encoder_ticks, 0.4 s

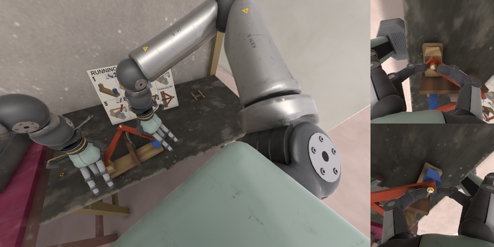R joints 120 29 -118 124 -66 14 -23, 430 -126 112, 0 0 -100, -91 -42 0, 17, tips 0 -19 129, 23 102 130, 0 16 130, -23 100 131. L joints 115 24 -116 116 -67 14 -12, 456 93 102, 1 0 -100, 98 -20 1, 17, tips 0 19 129, 23 -103 128, 0 -17 131, -23 -103 129. Torso joints 687. Base. Camera 113 -48 586, 48 -39 -79, -63 -78 0
3413,2382,705,3460,1302,2211,1781,17,0,-19,129,23,102,130,0,16,130,-23,100,131,3362,2322,734,3370,1288,2207,1915,17,0,19,129,23,-103,128,0,-17,131,-23,-103,129,687,0,0,2048

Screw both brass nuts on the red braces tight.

3413,2383,705,3460,1302,2211,1782,17,0,-18,129,23,103,129,0,17,131,-23,103,129,3328,2331,776,3363,1247,2194,2452,17,0,19,129,23,-102,129,0,-17,131,-23,-103,129,687,0,0,2048
